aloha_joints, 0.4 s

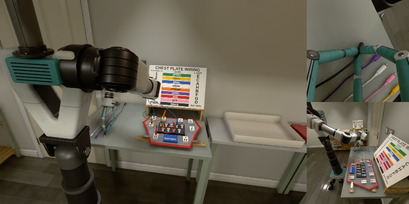R joints 60 10 -85 79 89 -95 -51, 419 58 887, -50 0 -87, -43 87 25, 3, tips 0 -6 200, 8 5 201, -6 3 199. Torso joints 520. Base. Camera -415 -365 1549, 88 12 -46, 14 -99 2
[1.050, 0.173, -1.477, 1.383, 1.550, -1.661, -0.885, 0.02, 0.000, -0.006, 0.200, 0.008, 0.005, 0.201, -0.006, 0.003, 0.199, 0.520, 0.000, 0.000, 0.000]

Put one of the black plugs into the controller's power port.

[1.082, 0.231, -1.470, 1.485, 1.588, -1.679, -0.836, 0.00, 0.000, -0.003, 0.199, 0.003, 0.001, 0.199, 0.000, 0.003, 0.198, 0.520, 0.000, 0.000, 0.000]
